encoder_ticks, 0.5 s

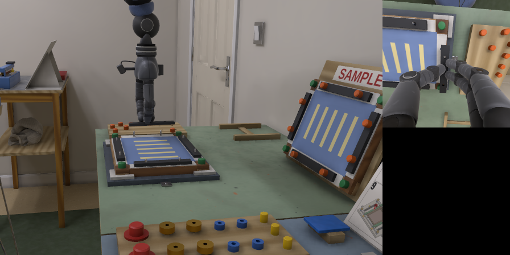R joints 112 14 -108 114 -70 14 87, 624 74 91, 1 0 -100, -22 98 0, 0, tips 0 -14 175, 15 8 177, -15 8 177. Torso joints 625. Base. Camera 721 -1117 339, 3 97 -23, 100 -2 3
3323,2205,818,3346,1249,2205,3035,0,0,-14,175,15,8,177,-15,8,177,625,0,0,2048

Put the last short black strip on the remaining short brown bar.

3317,2202,823,3360,1251,2203,3052,0,0,-7,172,15,2,175,-15,3,175,624,0,0,2048
